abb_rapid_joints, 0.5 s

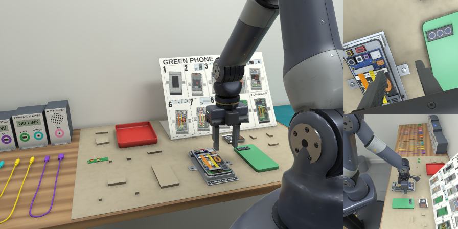R joints 22 30 110 -1 40 6, 382 -134 52, 0 -1 -100, -46 -89 1, 48. Torso joints 469. Base. Camera -87 488 427, 71 -62 -34, -67 -74 -3
MoveAbsJ [22.4,29.9,110.0,-0.6,40.0,5.6], vmax, fine, tool0;
g_MoveTo 48.4;
Set_torso [468.9];
Set_base [0.0,0.0,0.0];

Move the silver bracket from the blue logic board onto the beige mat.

MoveAbsJ [13.0,33.7,105.9,-0.1,40.3,14.6], vmax, fine, tool0;
g_MoveTo 39.9;
